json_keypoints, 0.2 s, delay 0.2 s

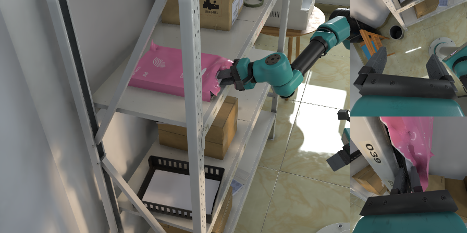R 734 26 1323, 86 -36 -37, 34 -15 93, 14. L 423 364 1255, 45 -27 -85, -77 -60 -22, 94. Camera 853 1199 2133, 4 -77 -64, -100 1 -7
{"right": {"points": [631.5, 69.6, 1367.3, 728.5, 28.9, 1307.2, 740.0, 24.0, 1338.4]}, "left": {"points": [368.3, 396.3, 1357.4, 378.9, 330.0, 1242.7, 466.5, 398.4, 1267.9]}}

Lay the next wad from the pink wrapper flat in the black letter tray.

{"right": {"points": [633.2, 69.1, 1375.0, 727.5, 30.0, 1309.9, 739.9, 24.6, 1339.1]}, "left": {"points": [368.4, 396.1, 1357.4, 379.0, 329.9, 1242.7, 466.6, 398.3, 1267.9]}}
